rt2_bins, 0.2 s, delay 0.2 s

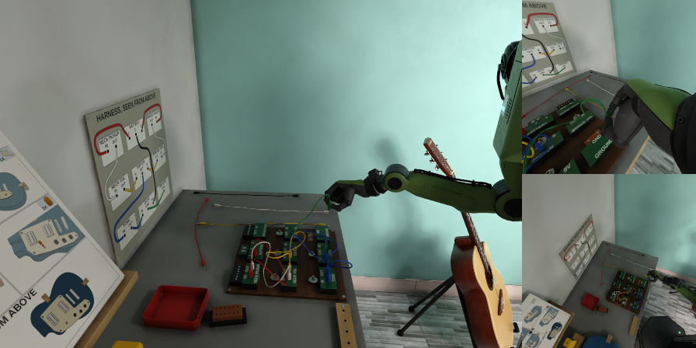R 496 -160 906, 50 47 -73, 75 -66 9, 0, tips 19 35 107, 19 54 109, 7 45 63, -10 43 56. Base. Camera 273 776 1412, 41 -83 -38, -90 -44 -2

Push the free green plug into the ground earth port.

0 132 136 113 131 128 130 255 128 128 128 128 128 128 128 128 128 128 128 128 128 128 128
